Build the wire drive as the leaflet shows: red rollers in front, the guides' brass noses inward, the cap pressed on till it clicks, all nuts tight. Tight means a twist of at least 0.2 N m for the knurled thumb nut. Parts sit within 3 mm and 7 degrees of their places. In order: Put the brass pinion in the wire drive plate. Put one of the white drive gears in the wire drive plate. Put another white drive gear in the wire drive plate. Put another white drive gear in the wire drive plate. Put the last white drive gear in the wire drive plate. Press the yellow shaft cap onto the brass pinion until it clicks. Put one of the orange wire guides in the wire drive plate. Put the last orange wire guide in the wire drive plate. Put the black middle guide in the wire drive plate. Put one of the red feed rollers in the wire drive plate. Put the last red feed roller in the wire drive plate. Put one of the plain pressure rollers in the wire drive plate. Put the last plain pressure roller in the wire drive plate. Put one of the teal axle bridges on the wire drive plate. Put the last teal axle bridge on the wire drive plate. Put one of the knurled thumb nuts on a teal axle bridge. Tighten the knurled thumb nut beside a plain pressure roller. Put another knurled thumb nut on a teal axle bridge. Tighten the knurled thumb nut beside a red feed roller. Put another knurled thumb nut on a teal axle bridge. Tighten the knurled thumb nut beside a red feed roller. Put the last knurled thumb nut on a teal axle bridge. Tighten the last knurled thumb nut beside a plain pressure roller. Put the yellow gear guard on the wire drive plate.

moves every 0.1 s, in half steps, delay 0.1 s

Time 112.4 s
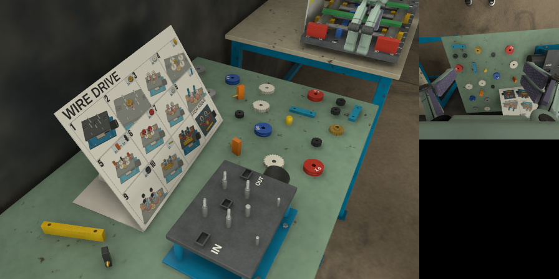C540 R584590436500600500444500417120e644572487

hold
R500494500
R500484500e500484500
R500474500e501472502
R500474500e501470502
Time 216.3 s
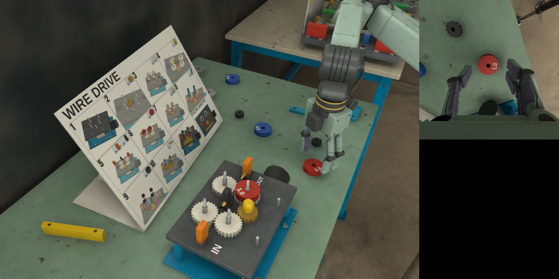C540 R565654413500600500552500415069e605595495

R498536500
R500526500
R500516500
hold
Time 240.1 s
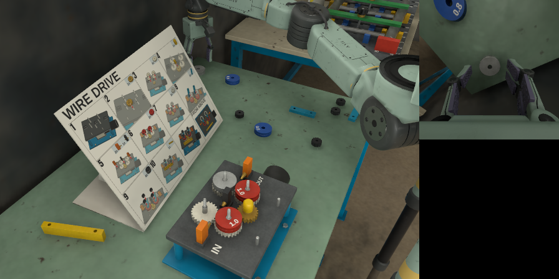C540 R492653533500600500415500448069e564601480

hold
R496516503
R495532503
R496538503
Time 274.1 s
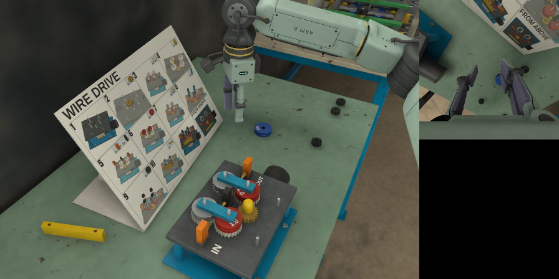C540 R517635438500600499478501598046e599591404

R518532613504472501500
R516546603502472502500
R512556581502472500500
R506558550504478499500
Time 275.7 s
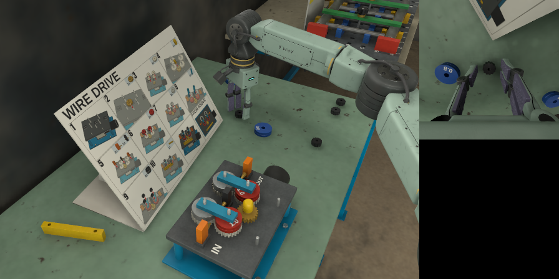C540 R523659469500600500447500585046e588605407

hold
hold
R500500500500500502460
R500500500500500500460
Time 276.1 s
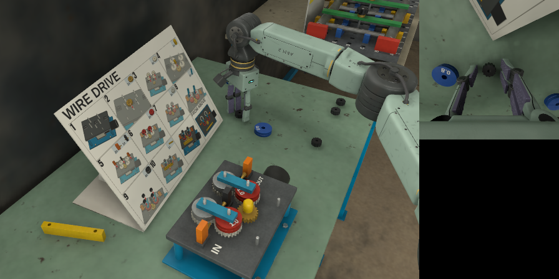C540 R522660469500600500447500585046e589605407

R500500500500500500460
R498500500500500500460
R500500500500500500466
hold
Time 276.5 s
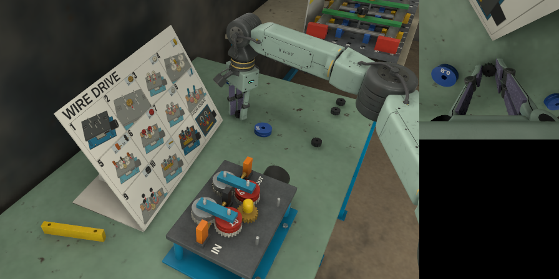C540 R522660469500600500447500585024e588605407

hold
hold
hold
hold
R500474500500488500500
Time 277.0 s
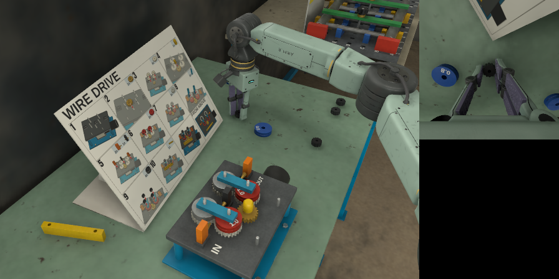C540 R522660469500600500447500585023e588605407

R498450492500474500500
R495442462500454500500
R490450429500436500500
R484456407500426500500
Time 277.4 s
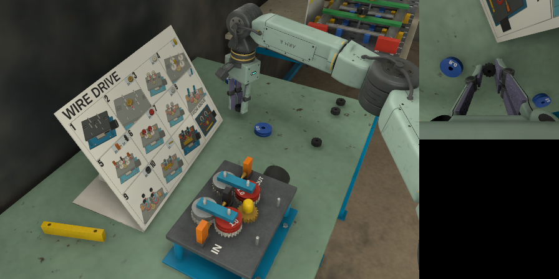C540 R522651463500600501428499570023e593600406

R482460400498422498500
R484464397498422498500
R484464397496422499500
R483462395498420498500
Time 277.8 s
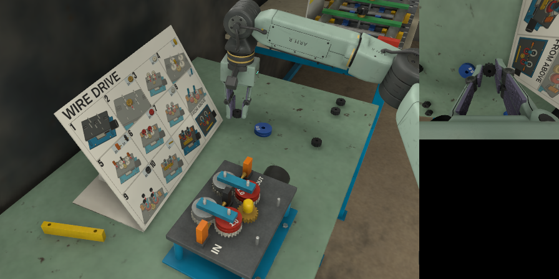C540 R518643442500600501402500519023e600596405

R484462397498422500500e513468491
R483464395498422500500e508464490
R483462395498422498500
R481462394498420498500
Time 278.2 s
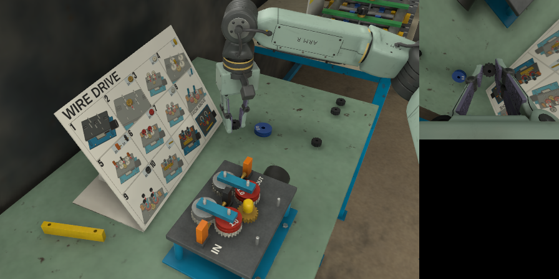C540 R515634420500600501407500462023e602590403

R482464398498424498500
R483464395498422498500e481482498
R483462395498420500500e480460490
R482464402498424500500e476468493
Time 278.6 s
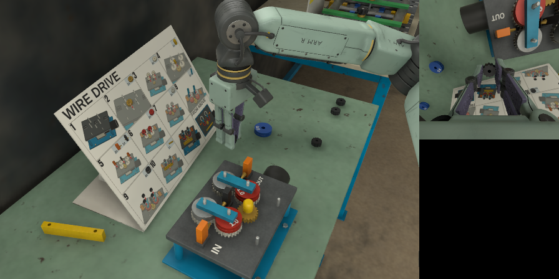C540 R511627398500600501443501418023e599585402

R483470405498426500500e465486499
R486496431498434498500
R491518457498444498500
R496520482498468500500
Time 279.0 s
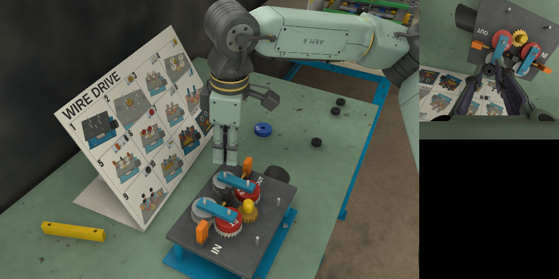C540 R508622382500600501486501401023e593584402

hold
hold
hold
R500506500
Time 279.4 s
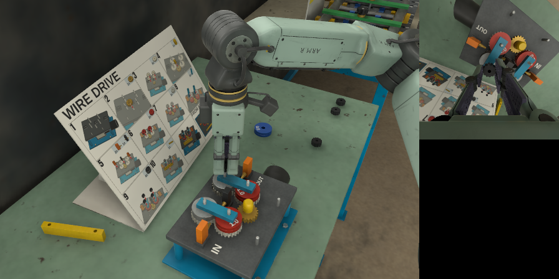C540 R508625380500600500500500400023e592587403

R500512500
R500516500
R500514500
R500514500
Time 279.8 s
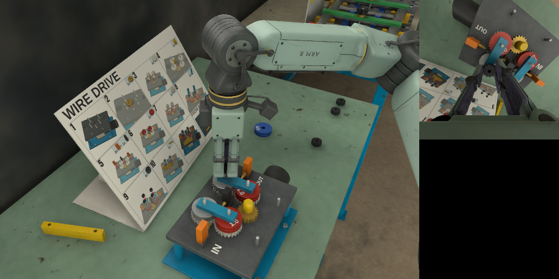C540 R508627380500600500500500400023e593588404

R500514500
R500510500
hold
hold
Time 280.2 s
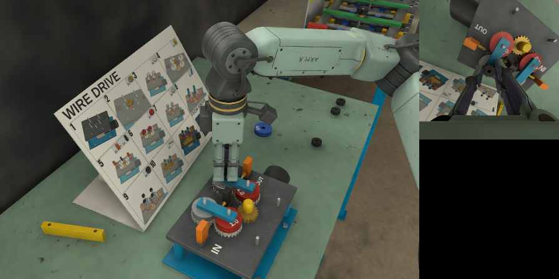C540 R508630380500600500500500400023e593589404

R500502500500548500500
R500502500502598500500
R500502500500618500500e513448481
R500502500500618500500
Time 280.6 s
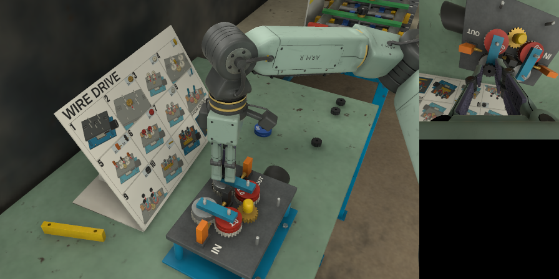C540 R508630380500600500456500410023e595583402

R500502500500620500500e506472489
R500502500500618500500e503488495
R500502500500620500500e498502500
R500502500500618500500e498502500
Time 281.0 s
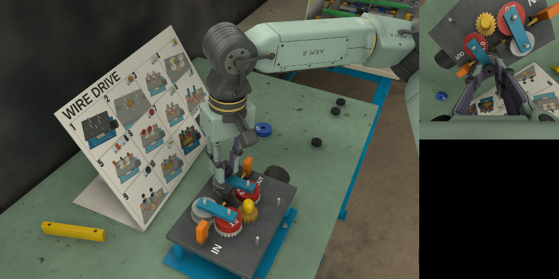C540 R508630380500600500403500478023e596579400

R500502500500618500500e498502500
R500502498500622500500e498506502
R500502500500620500500e498498498
R500502500500616500500e498502500
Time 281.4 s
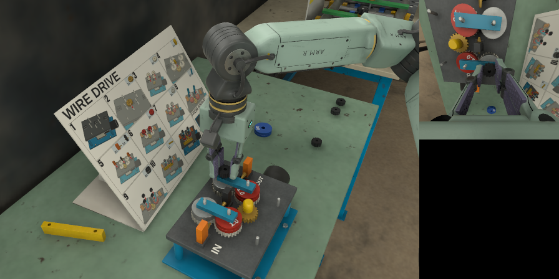C540 R508630380500600500421500561023e596579400

R500502500500620500500e498500500
R500502500500620500500e498504502
R500502500500618500500e498504502
R498502500500620500500e498502500
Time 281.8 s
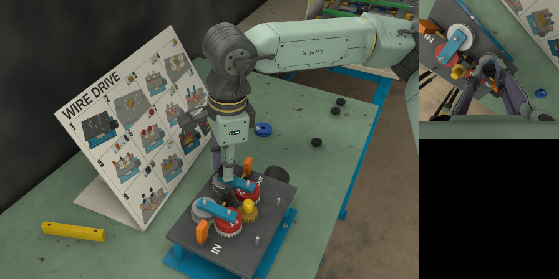C540 R508630379500600500497500600023e595579400

R500502500500618500500e500496498
R500502500500622500500e502494498
R500502500500622500500e500502500
R500502500500618500500e500500500
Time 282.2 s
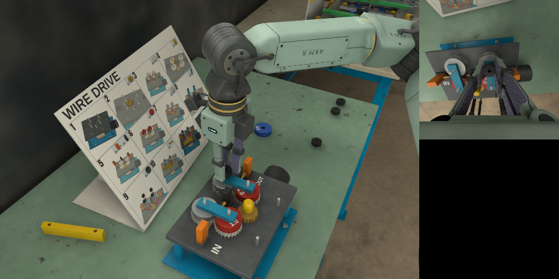C540 R508630380500600500575500566023e595578400

R500502500500620500500e498506502
R500502500500620500500e500500500
R500502500500618500500e500502500
R500502500500620500500e501486494
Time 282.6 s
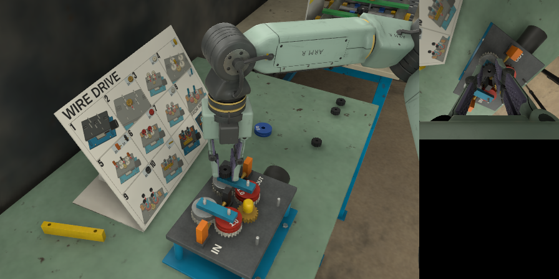C540 R508630380500600500599500485023e595578400

R500502500500620500500e502494498
R500502500500610500510e503490495
R500502500500570500507
R500502500500526500500
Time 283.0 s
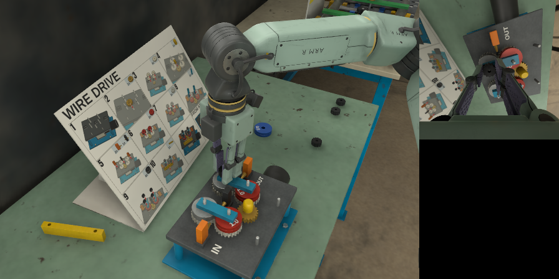C540 R508630380500600500556500417025e596576399

hold
hold
hold
R500500500500450500500
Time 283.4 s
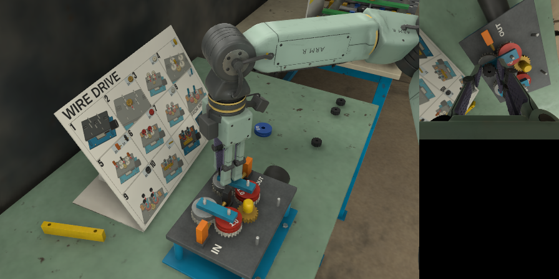C540 R508630380500600500552500414031e596575398

R500500500500400502500
R500500500500380502500e488556523
R500500500502378500500
R500500500502382500500e488530511
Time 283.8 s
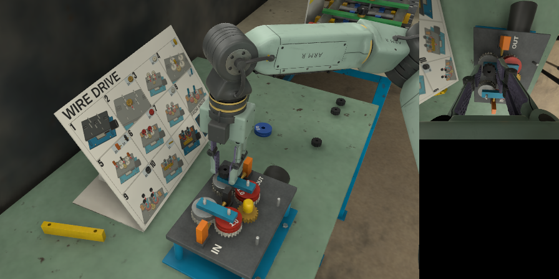C540 R508630380500600500597500477031e594585403

R500500498500378500500e495512503
R500500500500380500500e498502500
R500500500500376500500e498502500
R500500500500378500500e498500500
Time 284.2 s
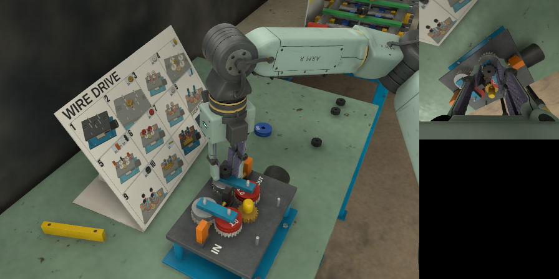C540 R508630380500600500579500561031e594587403

R500500500500378500500e498502500
R500500500500378500500e498502500
R500500500500378500500e498498498
R500500500500380500500e501488496
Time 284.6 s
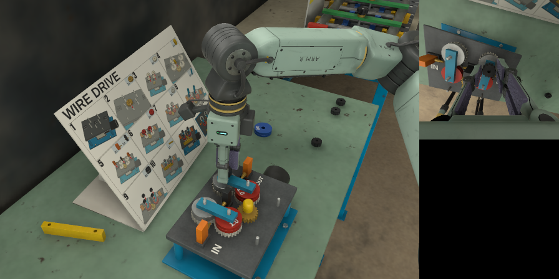C540 R508630380500600500501500600031e593587403

R500500500502380500500e500500500
R500500500502380500500e500500500
R500500500500380500500e500506502
R500500500500378500500e502498500
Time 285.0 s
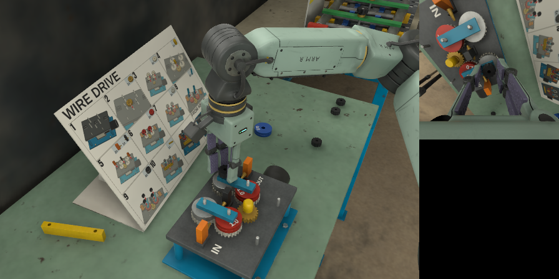C540 R508630380500600501423499564031e593587403

R500500500500378500500e498502500
R500500500500378498500e500498500
R500500500500378498500e498506502
R500500500500380500500e502494498
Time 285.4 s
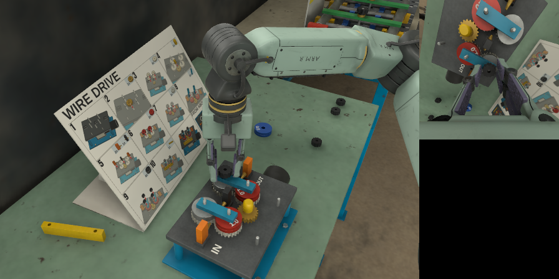C540 R508630380500600500400500490031e593587403

R500500500500388500469
R500500500500430500500e496508503
R500500500500474500500
R500500500
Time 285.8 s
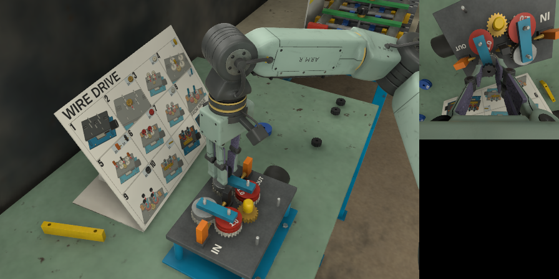C540 R508630380500600500427500432024e593588404

hold
hold
R500500500500508500500
R500500500500550500500
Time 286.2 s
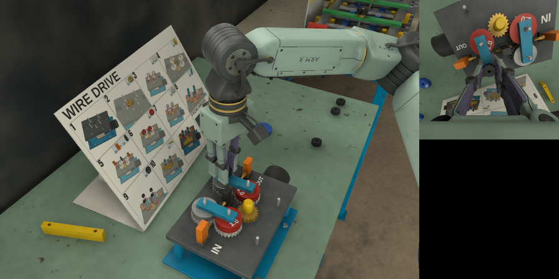C540 R508630380500600500425500433023e593588403

R500500500500594500500
R500500500500616500500
R500500500500620500500
R498500500500622500500e506476491
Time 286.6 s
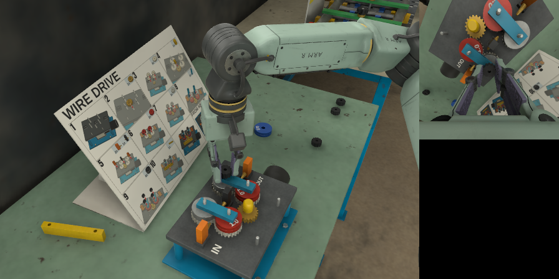C540 R508630380500600500400500505023e595579400

R498500500500620500500e501490496
R498500500500620500500e500496498
R500500500500624500500e500504502
R500500500500620500500e500500500
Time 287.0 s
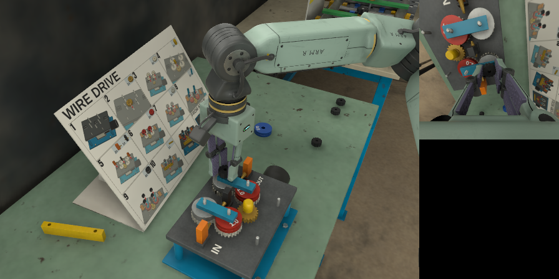C540 R508630380500600500442500581023e596579400

R500500500500618500500e498504502
R498500500500620500500e500498500
R500500500500620500500e500502500
R500500500500624500500e500502500
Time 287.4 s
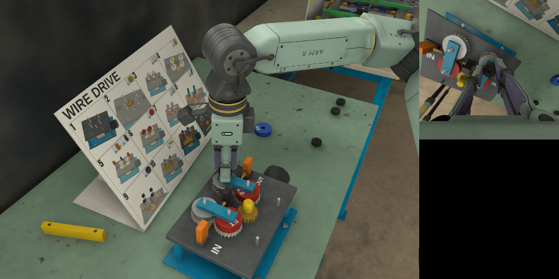C540 R508630380500600500515500599023e596579400

R500500500500622500500e500500500
R500500500500622500500e496502501
R500500500500622500500e502496498
R500500500500622500500e500502500
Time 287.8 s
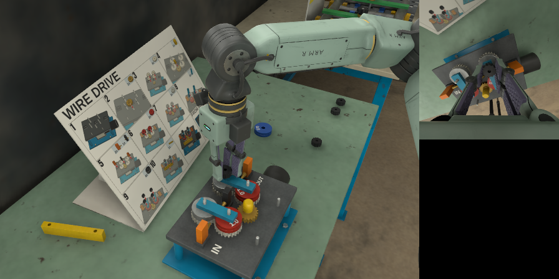C540 R508630380500600500591500540023e596579400

R500500500500622500500e500500500
R500500500500622500500e500502502
R500500500500622500500e503484493
R500500500500620500500e501492496
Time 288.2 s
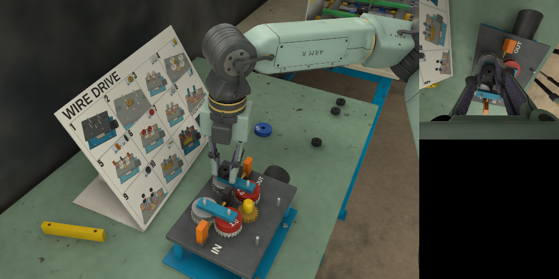C540 R508630380500600500589500454023e596578400

R500500500500612500510e503490495
R500500500500570500507
R500500500500526500500
hold
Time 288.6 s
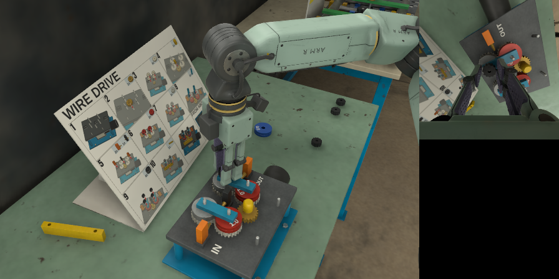C540 R508630380500600500552500415031e596575399

R500502500500500500500
hold
hold
hold
R500498500500450500500
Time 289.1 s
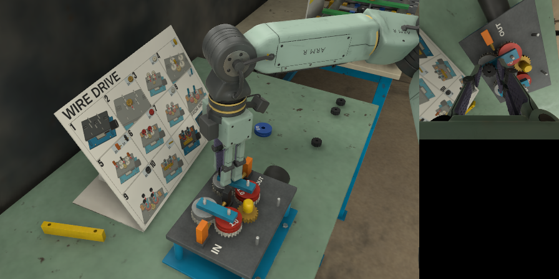C540 R508630380500600500552500414031e596576399

R500498500500400500500
R500500500500382500500e488552521
R500500500500378500500
R500500500500378500500e488534513
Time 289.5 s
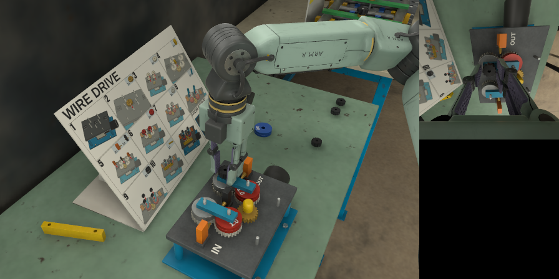C540 R508630380500600500594500467031e594585403

R500500500502380500500e495512505
R500500500502378500500e498502500
R500500500500378500500e498504500
R500500500500378500500e500500500
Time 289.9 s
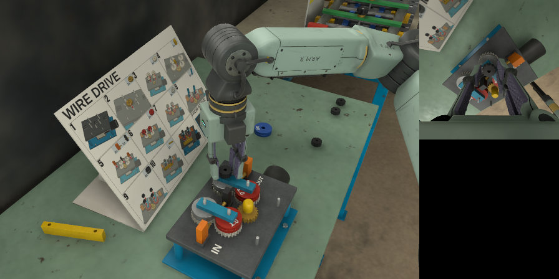C540 R508630380500600500585500553031e593587403

R500500500500380500500e500498500
R500500500500378500500e498498498
R500500500500380500500e498504500
R500500500500380500500e502494498
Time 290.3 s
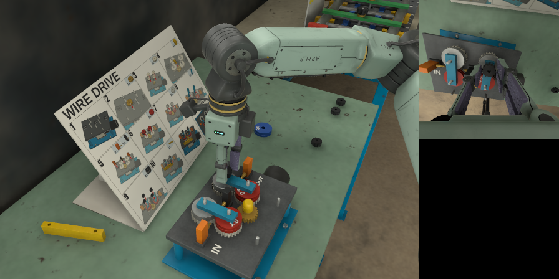C540 R508630380500600500513500599031e593587403

R500500500500378500500e498500500
R500500500500378500500e500496498
R500500500500378500500e498504500
R500500500500380500500e500500500
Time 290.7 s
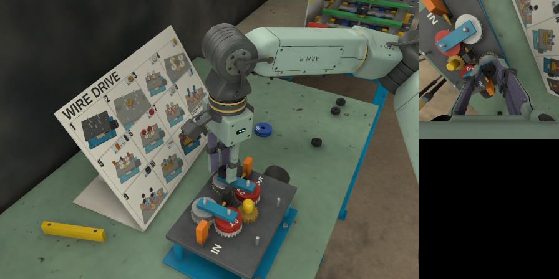C540 R508630380500600500430500572031e594587403

R500500500500378500500e498506502
R500500500502380500500e500498500
R500500500500378500500e498502500
R500500500500380498500e502492498
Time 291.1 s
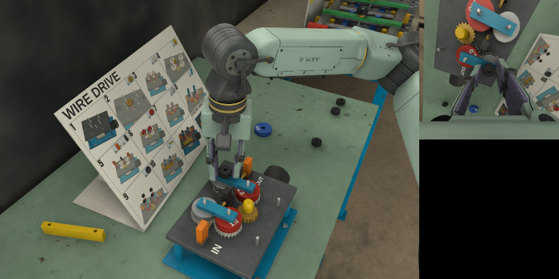C540 R508630380500600500400500501031e593587403

R500500500500388500469e498502500
R500500500500430500500
R500500500500476500500
hold
